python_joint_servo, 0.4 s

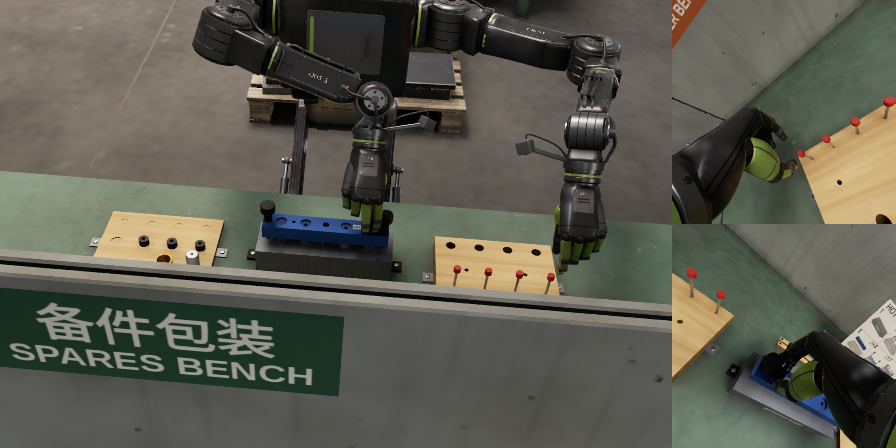R joints 109 1 -108 90 71 -73 94, 504 89 920, 0 0 -100, 100 0 0, 12, tips 16 32 124, 24 59 126, 6 59 125, -11 43 56, -21 40 52. L joints 99 65 -93 82 81 -59 20, 583 422 945, 1 0 -100, -100 -1 -1, 20, tips 15 -22 125, 15 -72 125, 6 -43 75, -10 -40 66, -22 -39 60. Torso joints 334. Base. Camera 1545 74 1869, -73 -3 -68, -8 100 4
right.servo_j([1.909, 0.023, -1.879, 1.569, 1.245, -1.269, 1.645])
right.gripper.move(0.012)
right.move_thumb(0.016, 0.032, 0.124)
right.move_index(0.024, 0.059, 0.126)
right.move_middle(0.006, 0.059, 0.125)
right.move_ring(-0.011, 0.043, 0.056)
right.move_little(-0.021, 0.040, 0.052)
left.servo_j([1.724, 1.137, -1.627, 1.429, 1.409, -1.038, 0.347])
left.gripper.move(0.020)
left.move_thumb(0.015, -0.022, 0.125)
left.move_index(0.015, -0.072, 0.125)
left.move_middle(0.006, -0.043, 0.075)
left.move_ring(-0.010, -0.040, 0.066)
left.move_little(-0.022, -0.039, 0.060)
torso.move(0.334)
base.move(0.000, 0.000, 0.000)

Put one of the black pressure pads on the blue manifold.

right.servo_j([1.903, 0.022, -1.883, 1.569, 1.238, -1.267, 1.649])
right.gripper.move(0.000)
right.move_thumb(0.017, 0.044, 0.120)
right.move_index(0.023, 0.052, 0.123)
right.move_middle(0.006, 0.054, 0.123)
right.move_little(-0.021, 0.041, 0.052)
left.move_index(0.015, -0.072, 0.126)
left.move_little(-0.021, -0.039, 0.060)
